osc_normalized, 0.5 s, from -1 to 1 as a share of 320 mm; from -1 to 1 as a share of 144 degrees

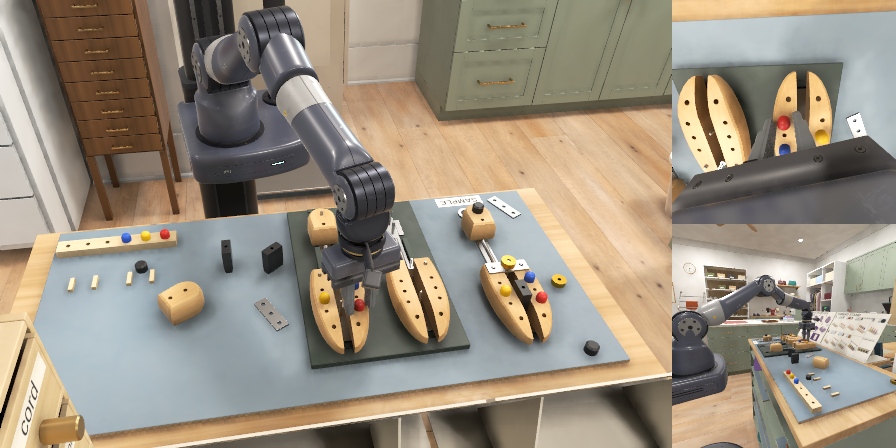R 703 92 72, 0 1 -100, 10 -100 -1, 27. Base. Camera 1285 -153 766, -72 25 -64, 32 95 1

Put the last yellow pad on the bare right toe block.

[-0.069, -0.067, 0.158, -0.001, -0.001, -0.023, 0.52, 0.000, 0.000, 0.000]
